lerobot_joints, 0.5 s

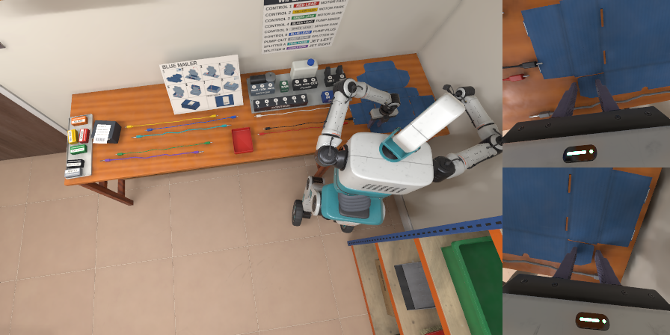R joints 82 63 -87 80 -88 85 1, 491 -419 822, -3 8 -100, 27 -96 -8, 45. L joints 106 -6 -116 85 -71 61 -82, 405 -100 825, 2 -8 -100, 26 -96 8, 45. Torso joints 305. Base. Camera -411 507 2217, 32 5 -95, 13 -99 0
{"right_j1.pos": 81.9, "right_j2.pos": 63.1, "right_j3.pos": -87.4, "right_j4.pos": 80.5, "right_j5.pos": -88.2, "right_j6.pos": 85.0, "right_j7.pos": 1.4, "right_grip.pos": 35, "left_j1.pos": 105.5, "left_j2.pos": -6.1, "left_j3.pos": -116.0, "left_j4.pos": 84.8, "left_j5.pos": -70.9, "left_j6.pos": 60.6, "left_j7.pos": -81.5, "left_grip.pos": 36, "t1.pos": 305.0, "forward.pos": 0.0, "left.pos": 0.0, "turn_left.pos": 0.0}

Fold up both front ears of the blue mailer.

{"right_j1.pos": 81.2, "right_j2.pos": 63.0, "right_j3.pos": -87.6, "right_j4.pos": 80.4, "right_j5.pos": -88.5, "right_j6.pos": 84.0, "right_j7.pos": 1.4, "right_grip.pos": 35, "left_j1.pos": 105.4, "left_j2.pos": -6.8, "left_j3.pos": -117.2, "left_j4.pos": 84.3, "left_j5.pos": -70.6, "left_j6.pos": 59.4, "left_j7.pos": -81.6, "left_grip.pos": 36, "t1.pos": 305.2, "forward.pos": 0.0, "left.pos": 0.0, "turn_left.pos": 0.0}
